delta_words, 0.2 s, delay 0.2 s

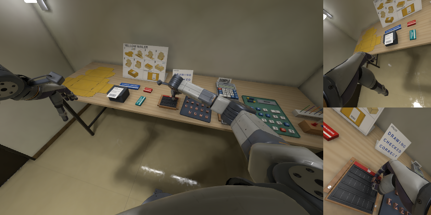R 93 531 608, 0 100 0, 27 0 96, 9, tips 16 29 124, 17 61 125, 7 45 63, -11 43 56, -22 42 51. L -374 317 303, 0 100 0, 26 0 -96, 96, tips 15 12 123, 21 -106 124, 4 -106 125, -13 -107 122, -28 -104 102. Base. Camera 574, 0 73 69, 100 0 0

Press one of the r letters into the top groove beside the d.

R left 1 up 15 near 6 open 4t500498500i500505500m500499505r500498504l500498503 B500500500
